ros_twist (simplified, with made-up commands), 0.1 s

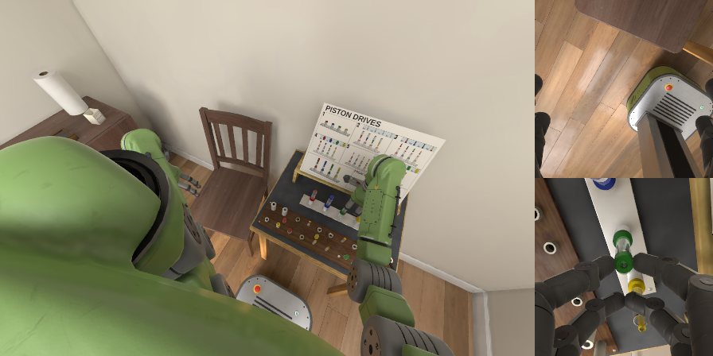R 545 -112 118, 0 1 -100, 97 -25 0, 12, tips 18 -14 146, 18 15 147, -18 7 146, -18 -6 146. L 259 504 184, 0 0 -100, 51 -86 0, 126, tips 18 74 147, 18 -74 147, -18 -74 147, -18 74 147. Base. Camera 95 34 827, 49 26 -84, 47 -88 0

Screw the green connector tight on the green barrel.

right_twist: {linear: {x: 0.000, y: 0.000, z: 0.000}, angular: {x: 0.00, y: 0.00, z: 0.00}}
right_gripper: {position: 0.013}
right_thumb: {thumb_x: 0.000, thumb_y: 0.000, thumb_z: 0.000}
right_index: {index_x: 0.000, index_y: 0.000, index_z: 0.000}
right_middle: {middle_x: 0.000, middle_y: 0.000, middle_z: 0.000}
right_ring: {ring_x: 0.000, ring_y: 0.000, ring_z: 0.000}
left_twist: {linear: {x: 0.000, y: 0.000, z: 0.000}, angular: {x: 0.00, y: 0.00, z: 0.00}}
left_gripper: {position: 0.126}
left_thumb: {thumb_x: 0.000, thumb_y: 0.000, thumb_z: 0.000}
left_index: {index_x: 0.000, index_y: 0.000, index_z: 0.000}
left_middle: {middle_x: 0.000, middle_y: 0.000, middle_z: 0.000}
left_ring: {ring_x: 0.000, ring_y: 0.000, ring_z: 0.000}
cmd_vel: {linear: {x: 0.000, y: 0.000}, angular: {z: 0.00}}
